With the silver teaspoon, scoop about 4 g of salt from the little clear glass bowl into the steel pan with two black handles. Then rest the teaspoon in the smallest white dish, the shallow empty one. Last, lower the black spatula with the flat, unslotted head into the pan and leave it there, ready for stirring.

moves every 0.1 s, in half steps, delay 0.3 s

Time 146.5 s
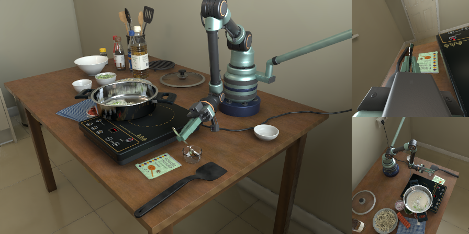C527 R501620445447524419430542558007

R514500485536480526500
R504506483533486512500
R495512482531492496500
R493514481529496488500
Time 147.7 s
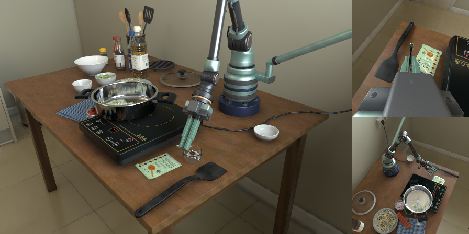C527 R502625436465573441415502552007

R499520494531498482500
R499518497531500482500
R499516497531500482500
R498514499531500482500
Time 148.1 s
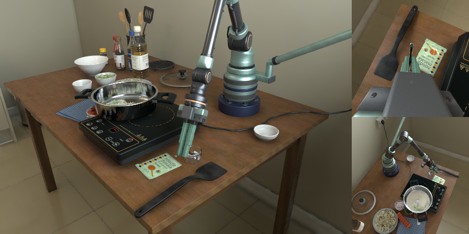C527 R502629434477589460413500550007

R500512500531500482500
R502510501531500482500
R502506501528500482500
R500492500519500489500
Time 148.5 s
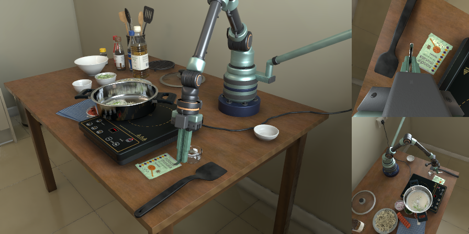C527 R501632433490598482413500550007

R498482499512500493500
R498486496
hold
R500500500
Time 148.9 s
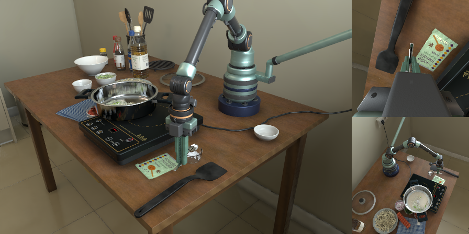C527 R502632433500600500413500550007

hold
hold
hold
hold
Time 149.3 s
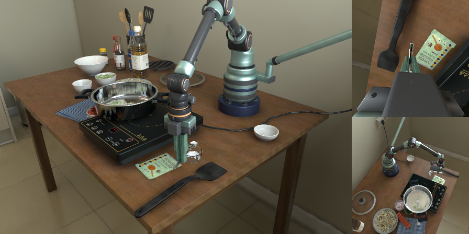C527 R501631433501600502413500550007

R492492509500502500500
R480484520500506500500
R464476534500512500500
R451468547500516500500
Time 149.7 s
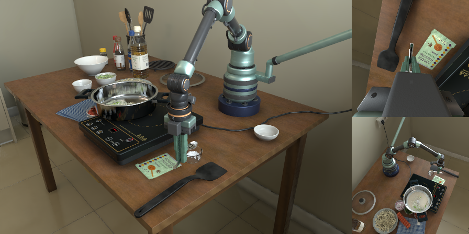C527 R501631433501600502413500550007

R440458556500518500500
R436456561500520500500
R433454564500522500500
R433456564500522500500
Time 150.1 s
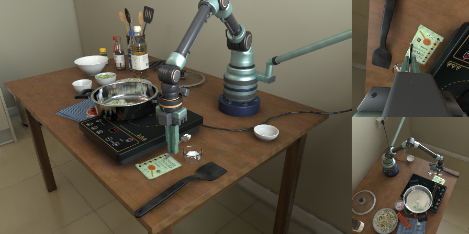C527 R492624441501600501419500558007

R434456565499522502500
R431458565499524502500
R430460567499524502500
R430464567500522500500
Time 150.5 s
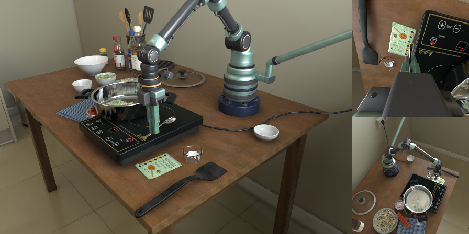C527 R477615455501600501429500571007

R432470568500522500500
R431474570499522502500
R429480573498522503500
R429486573499522502500
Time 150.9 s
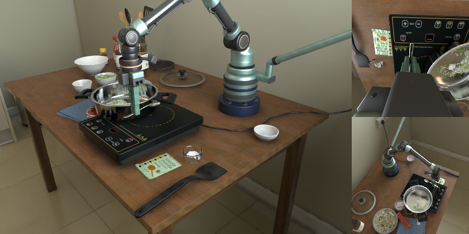C527 R462606470500600500443500582007

R428490575499522502500
R428496575499520502500
R428502575499520502500
R431506574500520504500
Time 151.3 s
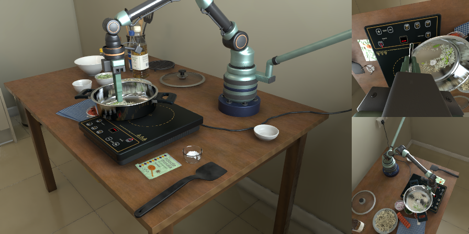C527 R446602486499600499458500591007

R441504562497516512500
R451500549495512523500
R471496526491506532500
R490492508491502540500
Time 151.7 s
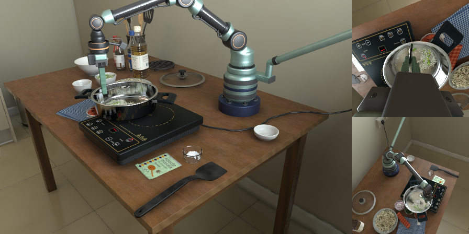C527 R430602502496600499472500596007

R499488502489500546500
R504486500489500550500
R511484502488500552500
R515482503487500553500
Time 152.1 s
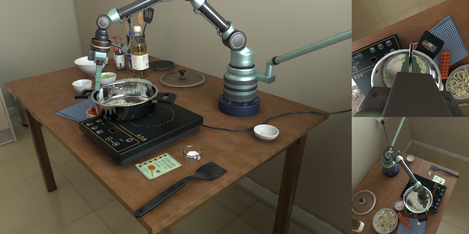C527 R425601507470595493476500597007

R517482504487500553500
R523482505487500553500
R526484505487500553500
R526484505490500548500
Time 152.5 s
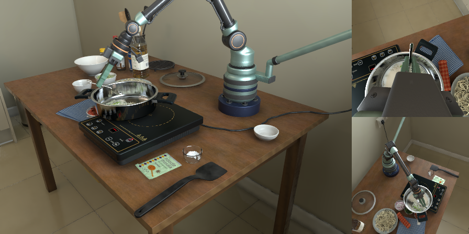C527 R428598507435574484476500597007

R521486504492500538500
R514490504494500527500
R508494503496500517500
R504496500497500508500
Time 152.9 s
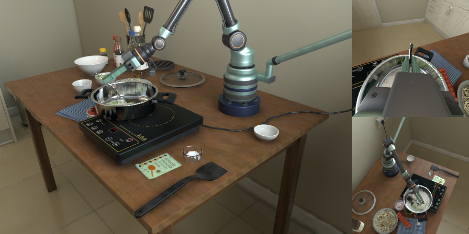C527 R433594509413544478476500597007

hold
R500500500
hold
hold
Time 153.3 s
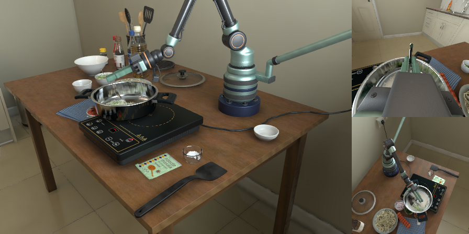C527 R435593509409534477476500597007

hold
hold
hold
hold
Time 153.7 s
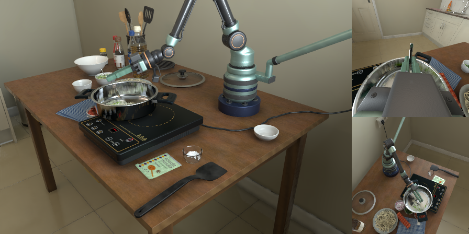C527 R435593509409534477476500597007

hold
hold
hold
hold
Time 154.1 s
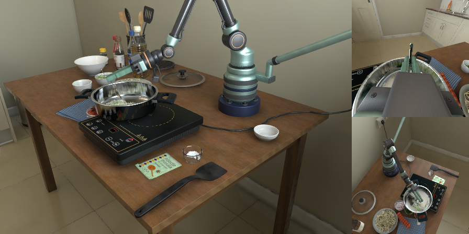C527 R435593509409534477476500597007

hold
R507494485499496502500
R516484468501492503500
R529472447502486504500
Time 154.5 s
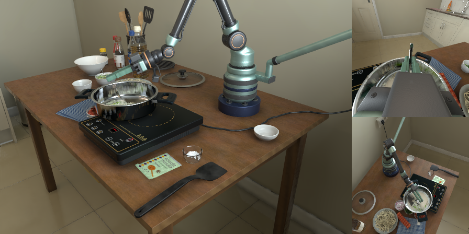C527 R435593509409534477476500597007

R542462427501480506500
R556458410500476507500
R564460398500472507500
R570476393498470506500
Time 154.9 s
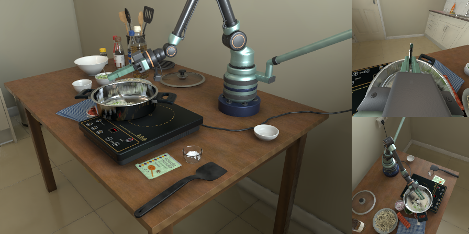C527 R440589501410532471469498595007

R576496390497470508500
R579516394496470509500
R582536396495470508500
R585548405493470507500
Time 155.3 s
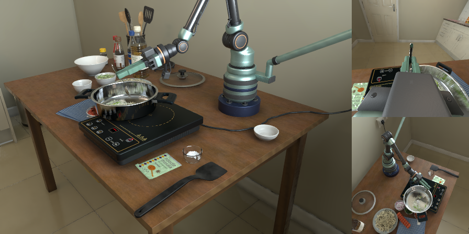C527 R454582480416527453450497587007

R590556413491472506500
R595558423492472505500
R600556431493472503500
R607552441493472503500
